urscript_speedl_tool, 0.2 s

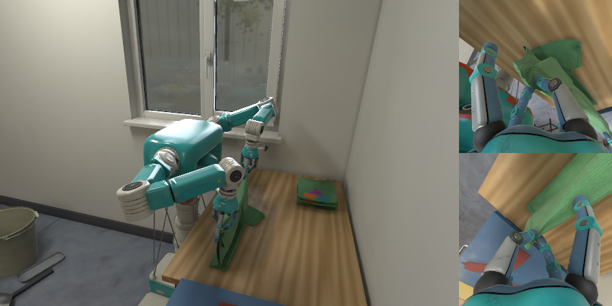R -6 585 770, -10 100 2, 96 10 -26, 1, tips 0 -6 124, 75 0 122, 0 9 124, -75 0 122. L 101 564 1170, -10 100 3, 96 10 -27, 0, tips 0 6 124, 76 0 122, 0 -7 124, -76 0 122. Base. Camera 1560, 1 38 93, 100 -3 0

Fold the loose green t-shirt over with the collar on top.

speedl(in_tool([0.001, -0.018, -0.008, 0.02, 0.01, 0.00]), a=5) # right
rq_move(255) # right
set_thumb([0.000, 0.000, 0.000]) # right
set_index([0.000, 0.000, 0.000]) # right
set_middle([0.000, 0.000, 0.000]) # right
set_ring([0.000, 0.000, 0.000]) # right
speedl(in_tool([0.002, -0.017, -0.010, 0.00, 0.00, 0.00]), a=5) # left
rq_move(255) # left
set_thumb([0.000, 0.000, 0.000]) # left
set_index([0.000, 0.000, 0.000]) # left
set_middle([0.000, 0.000, 0.000]) # left
set_ring([0.000, 0.000, 0.000]) # left
set_base([0.000, 0.000, 0.00])
